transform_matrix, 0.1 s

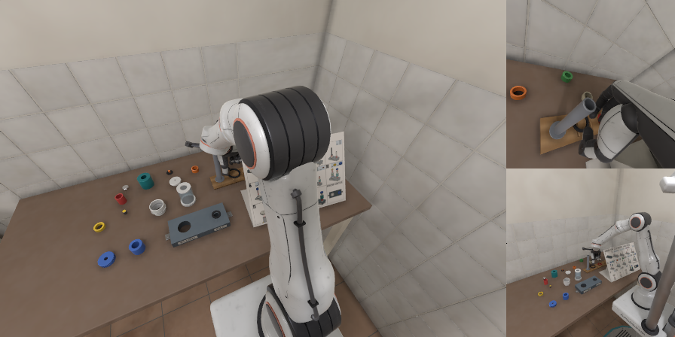R 649 -39 85, 0 0 -100, 77 -64 0, 12, tips 25 41 155, 25 87 157, 9 62 106, -14 57 94, -30 55 85. Base. Camera 16 125 737, 64 -28 -71, -40 -92 0
matrix: 0.642 0.767 -0.003 0.649 0.767 -0.642 -0.004 -0.039 -0.005 0.000 -1.000 0.085; gripper: 0.012; thumb: 0.025 0.041 0.155; index: 0.025 0.087 0.157; middle: 0.009 0.062 0.106; ring: -0.014 0.057 0.094; little: -0.030 0.055 0.085
base: 0.000 0.000 0.000

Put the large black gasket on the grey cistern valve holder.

matrix: 0.641 0.768 -0.002 0.649 0.768 -0.641 -0.004 -0.039 -0.005 0.001 -1.000 0.077; gripper: 0.011; thumb: 0.024 0.041 0.154; index: 0.025 0.085 0.156; middle: 0.009 0.062 0.105; ring: -0.014 0.057 0.093; little: -0.030 0.056 0.084
